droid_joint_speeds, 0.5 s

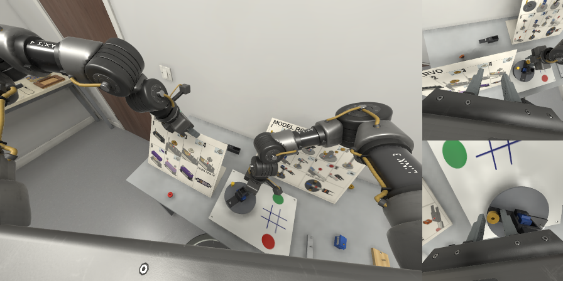R joints 83 20 -117 117 -67 -19 122, 391 -154 86, 1 0 -100, -89 45 -1, 34. L joints 113 34 -103 130 -57 -8 -42, 479 106 354, 33 -38 -86, -76 -65 0, 40. Torso joints 835. Base. Head 5 50. Camera 127 7 726, 64 6 -77, 9 -100 0

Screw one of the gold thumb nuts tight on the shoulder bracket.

[0.11, -0.06, -0.16, 0.02, 0.16, 0.04, -2.15, 0.69, 0.01, 0.00, 0.00, 0.00, 0.00, 0.01, 0.00, 0.64, -0.003, 0.000, 0.000, 0.000, 0.00, 0.00]
